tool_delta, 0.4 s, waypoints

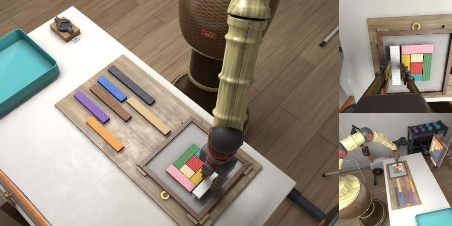R 158 1032 391, 0 100 0, -72 0 69, 28. Base. Camera 1093, 3 86 52, 100 -3 0

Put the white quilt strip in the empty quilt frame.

R500504509500500500492 B500500500
